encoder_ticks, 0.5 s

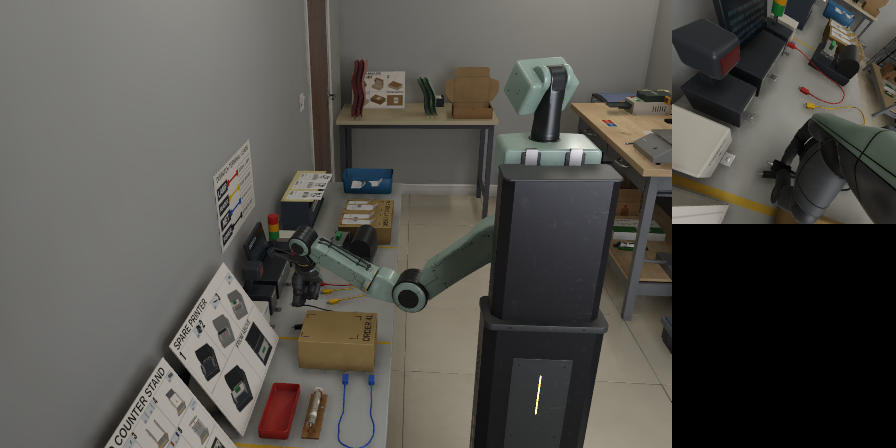R joints -76 40 76 -18 -108 82, 278 630 77, -31 16 -94, 93 -17 -34, 1, tips 22 40 128, 25 67 131, 8 54 75, -14 51 67. Torso joints 594. Base. Camera -1290 319 1059, 91 11 -40, 10 -99 -3
1186,2499,2907,1843,815,2985,1,22,40,128,25,67,131,8,54,75,-14,51,67,594,0,0,2048

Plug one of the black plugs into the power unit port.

1189,2505,2910,1867,797,2987,0,25,61,117,29,47,117,8,54,75,-14,51,67,595,0,0,2048
